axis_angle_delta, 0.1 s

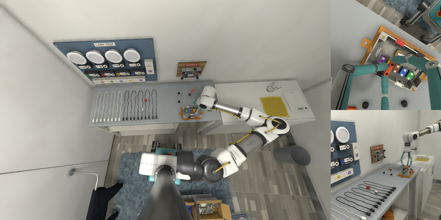R 488 -230 72, -1 1 -100, -16 99 1, 20, tips 0 0 197, 21 9 199, -23 11 199. Base. Camera 105 3 1044, 34 4 -94, 10 -99 0

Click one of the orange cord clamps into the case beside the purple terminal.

position: -0.2 -3.5 -2.0; rotation: -0.95 0.28 0.11 0.6; gripper: 0.5; thumb: 0.0 0.1 0.0; index: -1.0 -0.2 -0.2; middle: 1.0 -0.3 -0.2
base: 0.0 0.0 0.0
